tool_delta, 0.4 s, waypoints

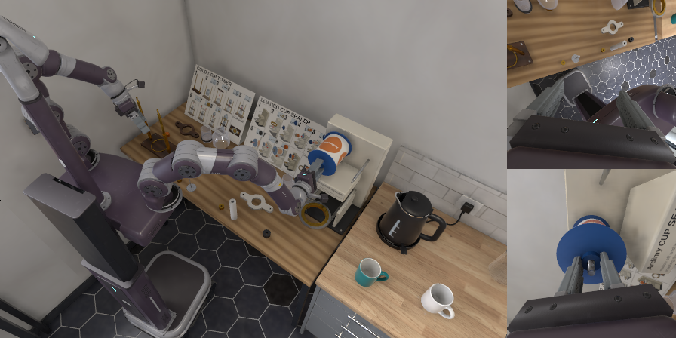R 249 1007 844, 57 1 82, 20 97 -15, 32. L -438 915 982, 41 90 -13, 38 -30 -87, 94. Base. Camera 1352, -1 77 64, 100 1 0

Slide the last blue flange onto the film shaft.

R501500505501501499487 L501501501
